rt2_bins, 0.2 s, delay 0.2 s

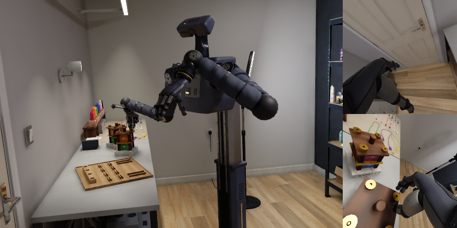R 120 -770 184, -1 -1 -100, -72 -69 1, 35, tips 15 22 124, 24 72 126, 6 72 125, -10 40 66, -21 39 59. L 457 319 436, 0 0 -100, -100 0 0, 96, tips 15 12 123, 21 -106 124, 4 -106 125, -13 -107 122, -28 -104 102. Base. Camera 1071 1307 625, -52 -84 -16, -84 54 -6

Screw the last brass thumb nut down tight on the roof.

0 127 144 146 128 128 128 150 128 128 128 128 128 128 128 128 128 128 128 128 128 128 128 128 128 128 128 128 128 0 128 128 128 128 128 128 128 128 128 128 128 128 128 128 128 128 128 128
